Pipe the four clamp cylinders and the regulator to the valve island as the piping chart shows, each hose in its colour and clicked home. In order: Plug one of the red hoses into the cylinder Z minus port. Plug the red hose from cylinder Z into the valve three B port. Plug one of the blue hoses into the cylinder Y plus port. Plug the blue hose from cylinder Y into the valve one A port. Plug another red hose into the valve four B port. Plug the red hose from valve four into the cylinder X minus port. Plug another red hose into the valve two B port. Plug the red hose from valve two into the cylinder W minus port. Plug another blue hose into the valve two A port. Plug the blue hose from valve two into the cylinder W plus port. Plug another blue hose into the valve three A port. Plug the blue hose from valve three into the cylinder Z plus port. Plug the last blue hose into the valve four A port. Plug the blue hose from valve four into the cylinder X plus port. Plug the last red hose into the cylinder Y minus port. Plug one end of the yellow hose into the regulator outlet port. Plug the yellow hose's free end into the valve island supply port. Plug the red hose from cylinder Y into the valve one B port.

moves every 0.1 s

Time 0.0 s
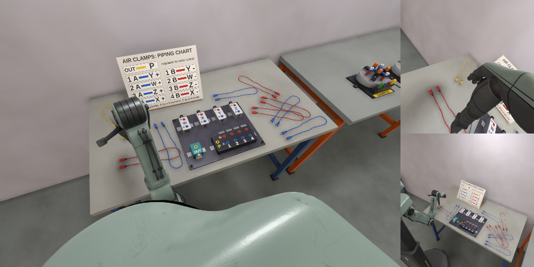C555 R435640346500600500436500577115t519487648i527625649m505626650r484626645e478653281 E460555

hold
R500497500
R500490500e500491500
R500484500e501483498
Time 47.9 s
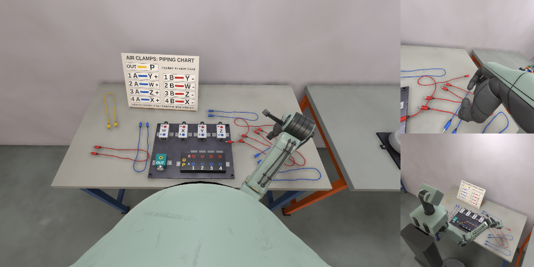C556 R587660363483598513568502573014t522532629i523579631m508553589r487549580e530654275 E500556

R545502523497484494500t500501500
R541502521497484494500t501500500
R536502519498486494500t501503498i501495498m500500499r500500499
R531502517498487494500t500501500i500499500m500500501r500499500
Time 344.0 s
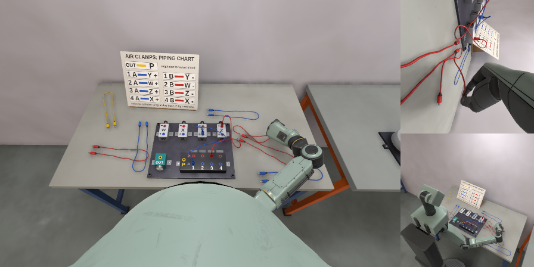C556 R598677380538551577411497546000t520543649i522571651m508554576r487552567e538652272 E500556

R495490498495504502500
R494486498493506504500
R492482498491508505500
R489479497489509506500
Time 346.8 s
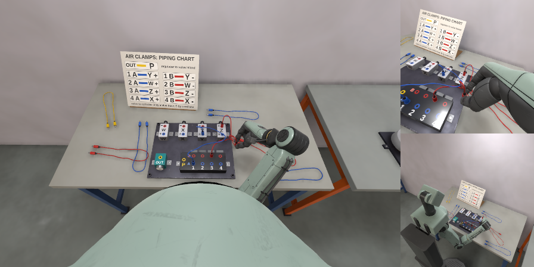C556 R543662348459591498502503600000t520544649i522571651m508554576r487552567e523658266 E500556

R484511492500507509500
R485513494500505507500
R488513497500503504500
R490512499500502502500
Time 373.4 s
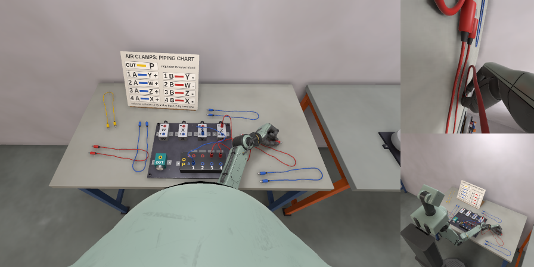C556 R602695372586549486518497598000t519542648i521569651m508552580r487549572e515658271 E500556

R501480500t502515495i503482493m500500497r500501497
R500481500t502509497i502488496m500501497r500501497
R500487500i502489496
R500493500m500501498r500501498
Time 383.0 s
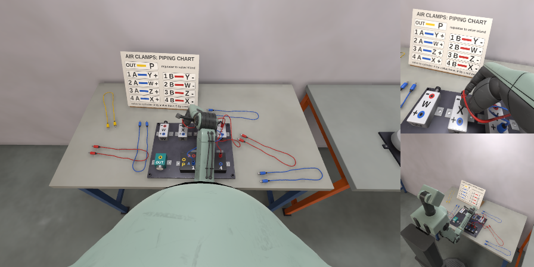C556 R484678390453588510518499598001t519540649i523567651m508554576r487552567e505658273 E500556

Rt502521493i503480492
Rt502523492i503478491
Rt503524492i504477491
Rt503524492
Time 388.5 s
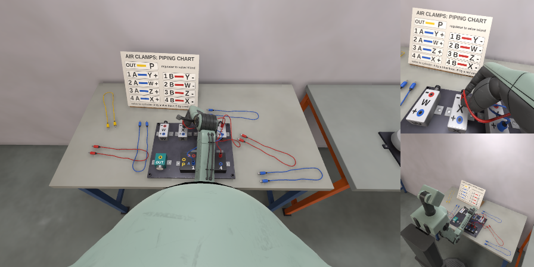C556 R484680389453588510518498598000t518541649i522566651m508554576r487552567e505659272 E500556

R499506500
R499506500
hold
hold
R500503500t504522493i504479492m500500501r500500501
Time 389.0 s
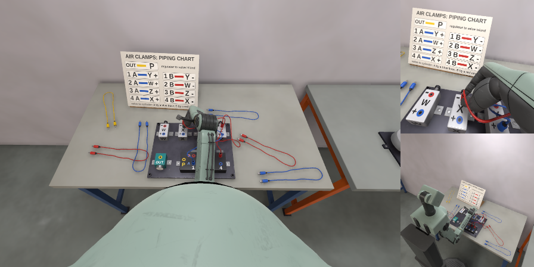C556 R484680390453588510518498598000t518541649i522566651m508554576r487552567e505659272 E500556

R500501500t503512496i502490496m500499506r500498505
Rt501501499i499503499m500501509r500497508
R499500501t501497499i498507499m500499511r500498507
Ri498507499m499499509r500499507
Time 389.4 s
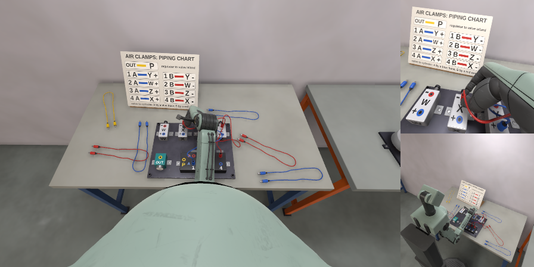C556 R484680389453588509518499598002t519540649i522569650m508554584r487549574e505658272 E500556

R498499500i499506500r500500506
R497499500t501499500i499502500
R497499500r500500502
R498499500t501500500
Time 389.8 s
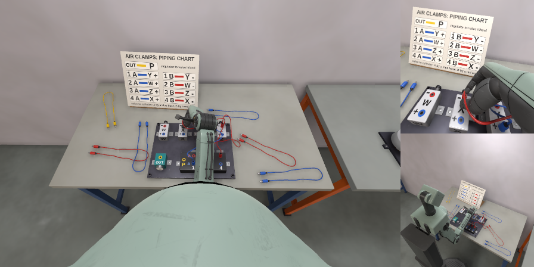C556 R483680389453588509518499598006t519538648i521574650m507553590r487549580e505658272 E500556

Rt501500500
hold
Rt501501500
hold
Rt500499500i500498500
Rt500499500i501495500
hold
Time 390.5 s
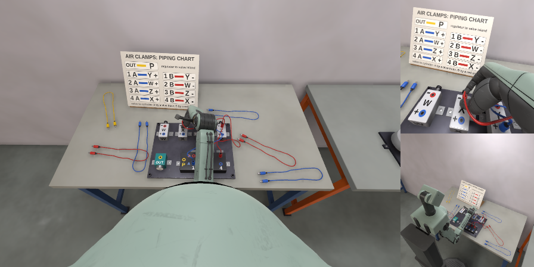C556 R483679389453588509518499598006t520537649i521572650m507553590r487549580e505658272 E500556

Ri501495500
Ri500495500
Ri500495500
Rt500508498i501492497m500500499r500500499
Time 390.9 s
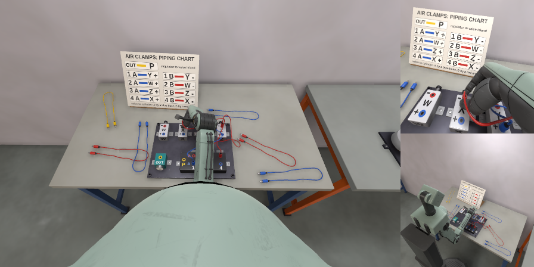C556 R483679389453588510518499598004t520537649i522567651m507553590r487549580e505658272 E500556

Rt502523493i504479491m501500496r500500496
Rt503534487i506469484
Rt504535486i506467483m500500496r500500496
Ri506467483m500500496r500500497
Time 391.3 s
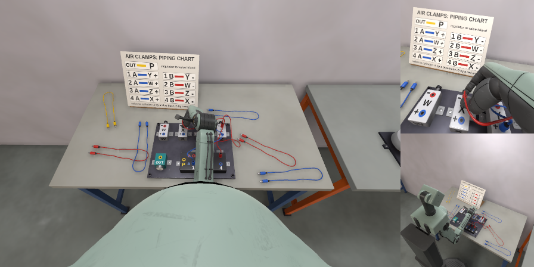C556 R483680389453588510518499598000t519540648i523566650m508553586r487549576e505658272 E500556

Rm500500496r500500497
Rt505534486m500500496r500500497
Ri506466483m500500496r500501497
hold
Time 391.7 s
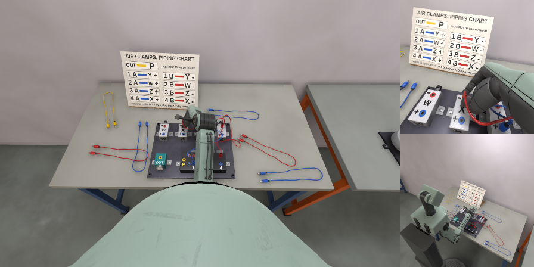C556 R483679389453588510518499598000t518540648i522566650m508553581r487549573e505658272 E500556

R500501500t505534486m500500497r500501497
R500502500t505535486i506465482m500500497r500501497
R500504500
R500507500m500501498r500501498
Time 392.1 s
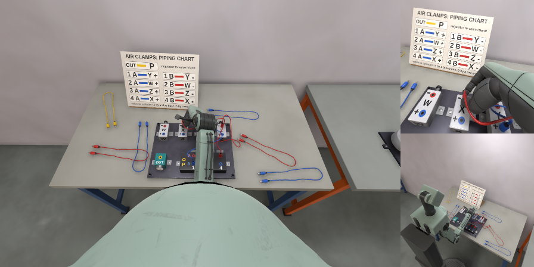C556 R483680390453588510518499598000t518541648i523566650m508553577r487550569e505658272 E500556

R500510500
R500512500
R499513500
R499513500
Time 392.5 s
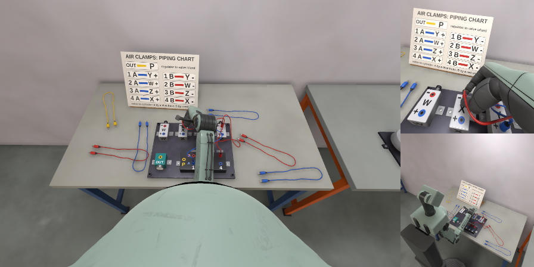C556 R483680390453588511518498598000t519541648i523566650m508554576r487551568e504659272 E500556

hold
hold
hold
R500513500
hold
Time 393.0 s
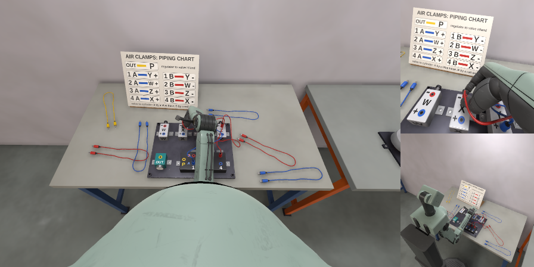C556 R483681390453588510518498598000t519541648i523566650m508554576r487551568e504659272 E500556

R499511500
R500511500
hold
hold
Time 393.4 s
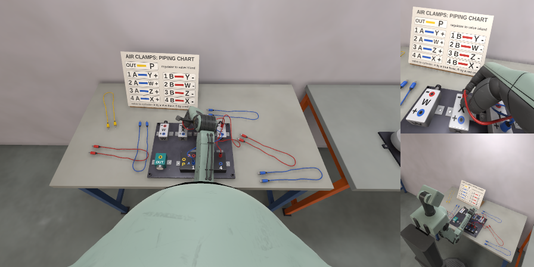C556 R483681390453588510518498598000t519541648i523566650m508554576r487551568e505659272 E500556

hold
R500505500t504532487i505468484m500500501r500500501
R500500500t503517494i502485493m500499505r500499505
R500500500t501500499i499504498m500498509r500498510
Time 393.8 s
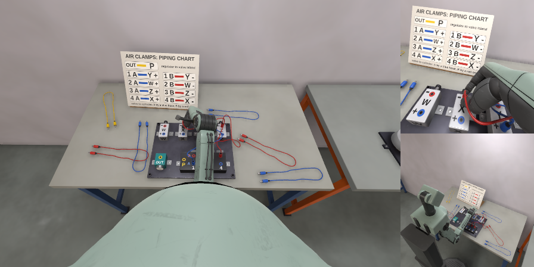C556 R483681390453588509518499598000t519540648i523567650m508553579r487550571e505658271 E500556

R500499500t501494501i498511500m500500508r500498510
R501497500t501493501i497512500m500500504
R503495500t501493501i498510501m500500503r500500503
R505490499i499503500m500500503
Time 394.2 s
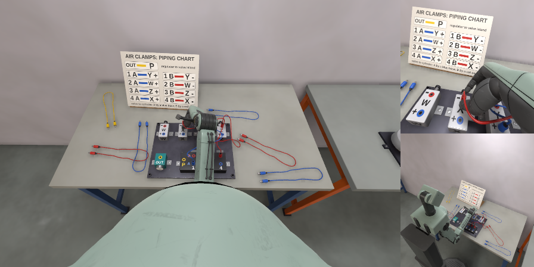C556 R484680389453588509518499598013t520534649i520579650m508552586r487549579e505658272 E500556

R507483499r500500501
R510475498m500500503
R512470498i500499500
R512468498
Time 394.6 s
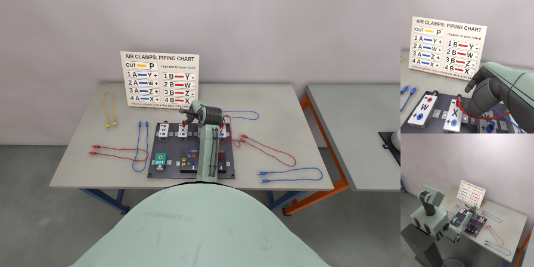C556 R488668389453588510518499598014t520532649i520579650m508552589r487549580e506658275 E500556

R510470498t500501500
R507478499t500502500
R504486500
R502494499
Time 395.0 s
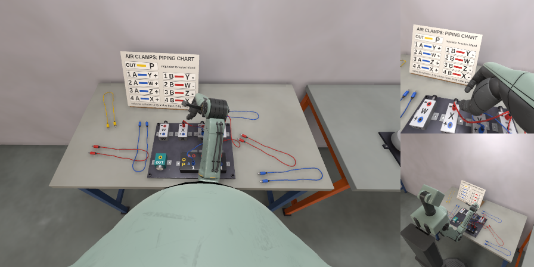C556 R491659388453588510518499598012t520534649i520578650m508552590r487549580e508656279 E500556

hold
R500500500
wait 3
Rt500499500i500502500
Rt499489502i499513502
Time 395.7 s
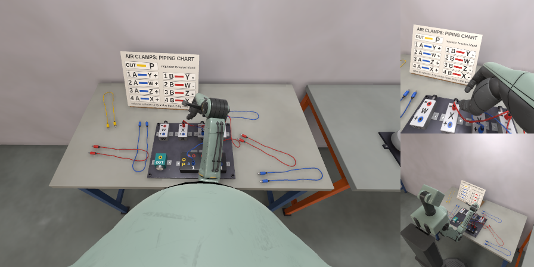C556 R491659388453588510518499598012t520534649i520578650m508552590r487549580e508656279 E500556

Rt499472502i498530502
Rt500461500i499539499
Rt500463497i500533496
Rt501477496
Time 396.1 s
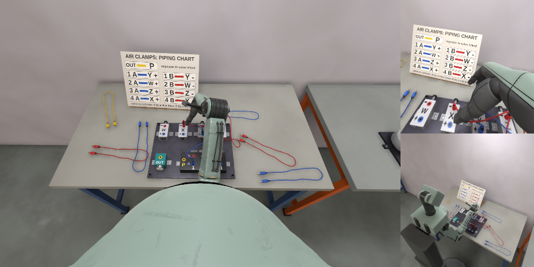C556 R491659388453588510518499598061t519503651i519613651m508552590r487549580e508656279 E500556

hold
hold
hold
R505501499499502498500t500505501i500495501
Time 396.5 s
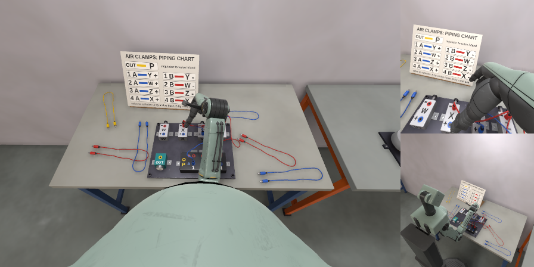C556 R491659388453588510518499598083t520487647i519625648m508552590r487549580e508656279 E500556

R511501497499505497500t500509501i500491501
R519501495499509495500t499511501i500489501
R528502493498512493500t499511500i500490500
R537501491497515492500t500511500i500490500
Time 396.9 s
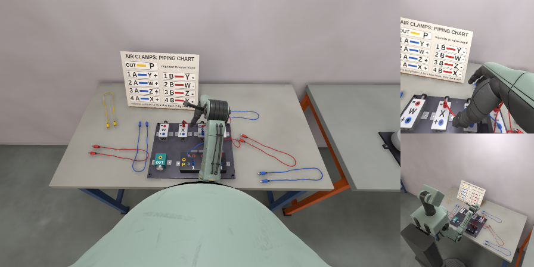C556 R500660386461591513531499595065t519499649i519612650m508552590r487549580e508657277 E500556

R545499490496517490500t500511500i500490500
R550497490495517490500t500510498i500489495
R553495490494517491500t500510492i500489489
R555494489494516491500t502511485i502490485
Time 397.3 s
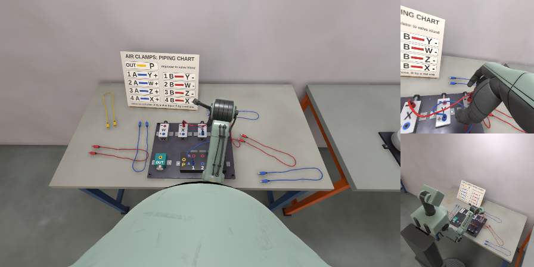C556 R519659382476596515551500586046t519511648i520599647m508552590r487549580e510656278 E500556

R556495489494515492500t502510482i502491485
R555499489493515493500i502491491
R553502490493515493500t501506494i502490496
R546508492494514493500t501508498i501494499
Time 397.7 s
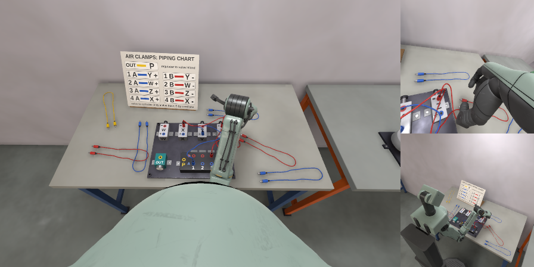C556 R547659377490599509572501569027t522523629i522585630m508552590r487549580e514654282 E500556

R538513494494512494500t501510500i501495500
R529518495495509496500t500508500i500495500
R521522496497506497500t500502500
R515525497498504497500t499500500
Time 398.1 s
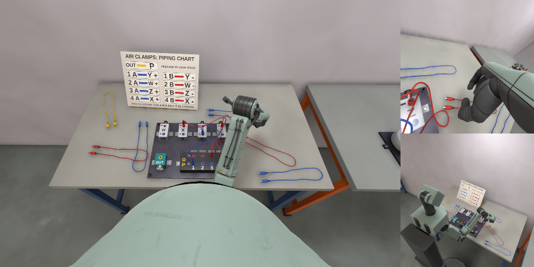C556 R561666374497600503581501558014t522533629i523579630m508552590r487549580e517654282 E500556

R510526498498503498500t500501500
R508526498499503498500t500503500
R507525499499503499500t501503499i501496499m500500499r500500499
R506522499499502499500t500501500i500500501m499500500r500499500
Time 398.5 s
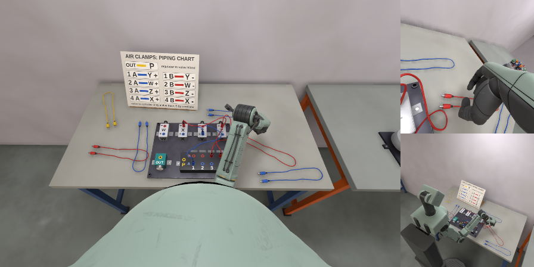C556 R565678373499600500584501555011t522534629i523577630m508552590r487549580e516655279 E500556

R505517499i500501500
R503512499500501499500
R502507499
R501503500m501500500r500501500
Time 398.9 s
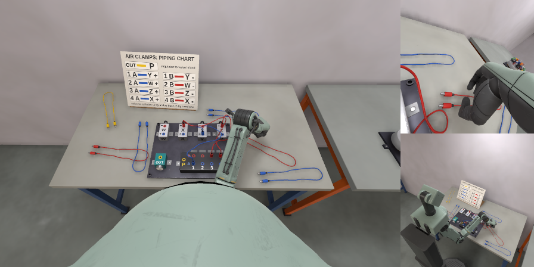C556 R567683373500600500585500553012t522534629i524578630m507552590r487548580e516656277 E500556

hold
hold
hold
hold
R498503502
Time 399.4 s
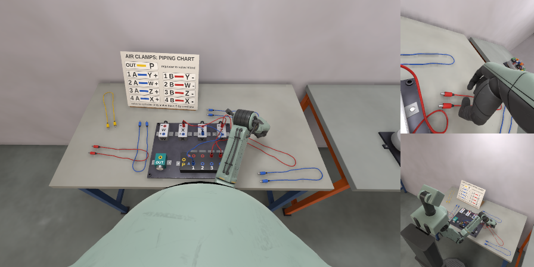C556 R567684373500600500585500553012t522534629i523578630m508552590r487549580e516656277 E500556

R495506505
R491510510
R488513514
R487517515
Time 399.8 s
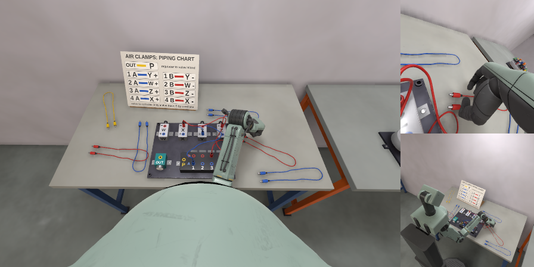C556 R563689378500600500585500553012t522534629i523578630m508552590r487549580e515656279 E500556

R486518515
R489518513
R492516508
R498513503
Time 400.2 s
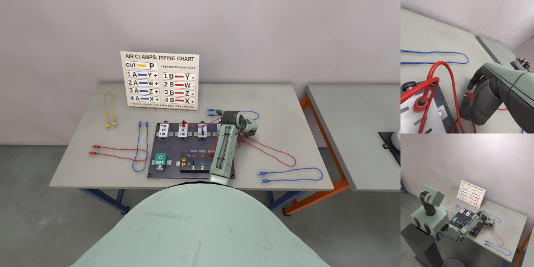C556 R559696382500600499585500553012t522534629i523578630m508552590r487549580e513655281 E500556

R503510499
R506506496
R507503495
R507502496
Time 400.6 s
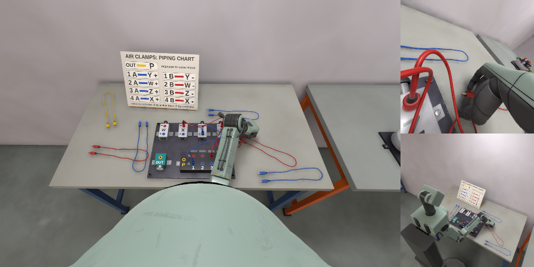C556 R561699381500600500585500553012t522534629i523578630m508552590r487549580e514655280 E500556

R506502497
R503502498
R501501499
hold
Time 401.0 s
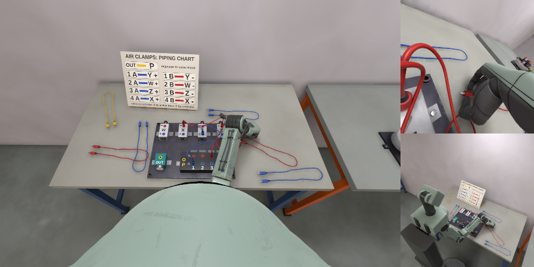C556 R562700381500600500585500553012t522534629i523578630m508552590r487549580e514655279 E500556

hold
R500501500
R500502500
hold
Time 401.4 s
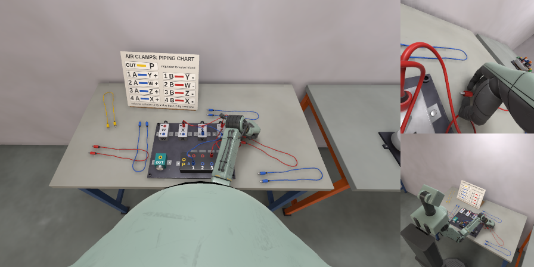C556 R562700381500600500585500553012t522534629i523578630m508552590r487549580e514655279 E500556

Ri500500501
Rt500501499
hold
R500502499
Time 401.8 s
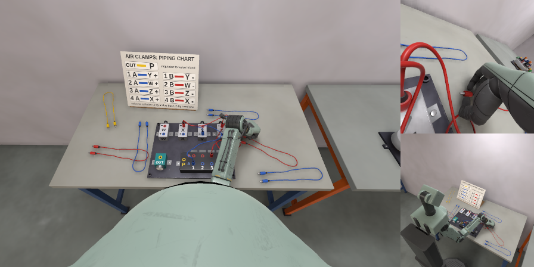C556 R562700381500600500585500553011t522535628i524578630m508552590r487549580e514655279 E500556

Rt500502500i500498500
Rt500504501i500495501
hold
Rt500503500i501496500
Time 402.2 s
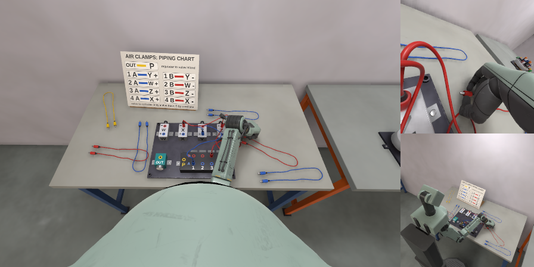C556 R563700381500600500585500553005t522538629i524573630m508552590r487549580e514655279 E500556

Rt500502500i501495501
hold
Rt500497500i500500501
Rt500503498i500496498m500500499r500500499
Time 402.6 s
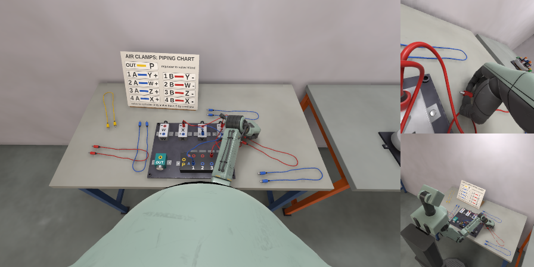C556 R563700381500600500585500553004t522539629i525570631m508552590r487549580e514655279 E500556

Rt501508496i501493496m500499496r500500496
Rt501511495i501490495
Rt501510496m500500496r500500496
Rm500500496r500500497
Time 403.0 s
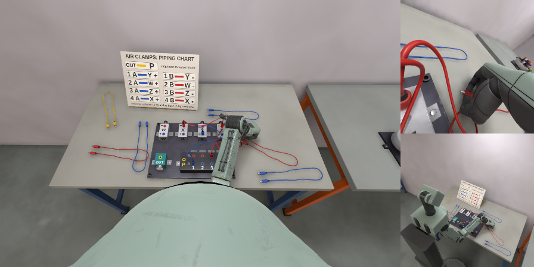C556 R562700380500600500585500553000t523541627i525568629m508552585r487549575e514656279 E500556

R500500500m500500496r500500497
R500498500m500500496r500500497
R500495500t501509496m500500496r500501497
R500492501
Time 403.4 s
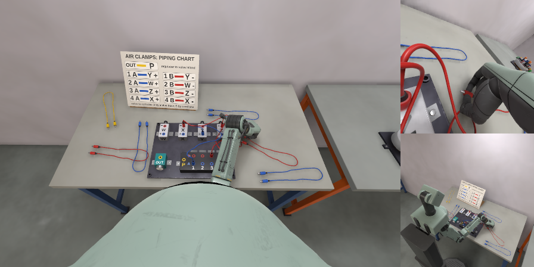C556 R562699380500600500585500553000t523541628i525568629m508552580r487549572e514655279 E500556

R500491501i502491496m500500496r500501497
R500492500
R500494500m500501498r500501497
hold
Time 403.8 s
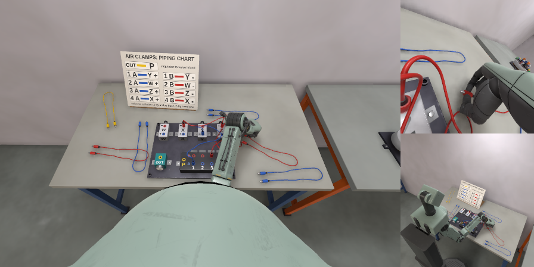C556 R562696380500600500585500553000t523541628i525568630m508553577r487550568e514655280 E500556

Rm500502499r500501498
hold
hold
R501500501500503500500
R503500503500508500500
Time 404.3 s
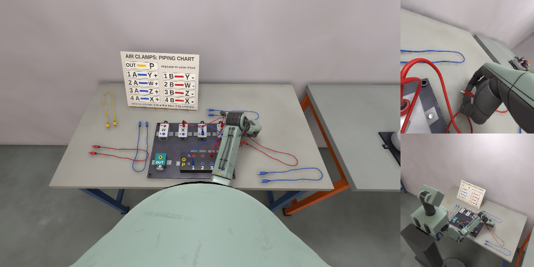C556 R563696381500600500586500550001t523541628i525568630m508554576r487551567e514655280 E500556

R505500505500514500500
R507500508500519500500
R508500510500523500500
R509500510500525500500
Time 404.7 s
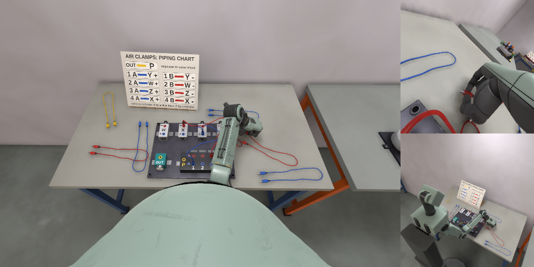C556 R566696384500600500598500521001t523541628i525568630m508554576r487551567e515651289 E500556

R509501509499525500500
R508502509499523500500
R506503507500518500500
R504505505500512499500
